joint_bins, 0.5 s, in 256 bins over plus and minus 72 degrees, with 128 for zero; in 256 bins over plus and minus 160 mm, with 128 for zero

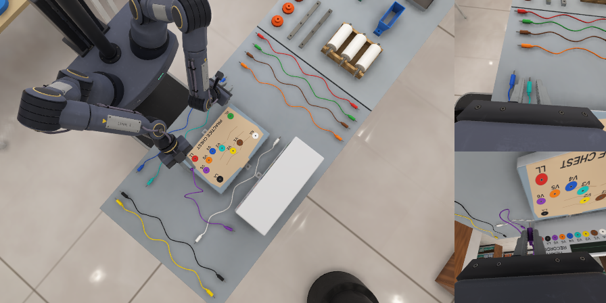R joints -11 30 4 117 -101 33 107, 535 -157 1018, 66 -10 -75, 16 99 1, 11. L joints -21 53 -2 106 -62 70 -22, 425 198 921, 1 67 -74, 100 -2 0, 22. Torso joints 576. Base. Camera 717 -156 2131, -10 12 -99, 78 62 -1

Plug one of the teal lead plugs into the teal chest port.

129 155 131 121 95 145 164 0 128 128 128 128 128 128 128 51 128 128 128 128
